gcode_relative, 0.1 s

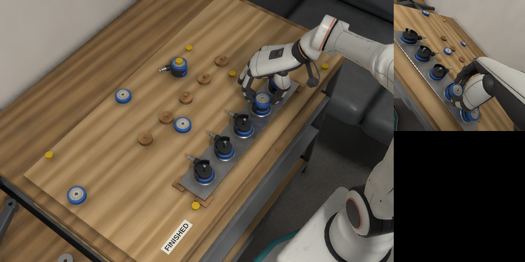R 495 -131 84, 0 0 -100, 88 47 0, 43, tips 21 34 177, 34 97 178, 9 99 178, -14 61 79, -31 60 72. Base. Camera 5 650 1190, 40 -41 -82, -72 -69 -1

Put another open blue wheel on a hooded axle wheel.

G91 G1 X-0.5 Y0.1 Z-0.6 A0.0 B0.0 C0.0 S44.6
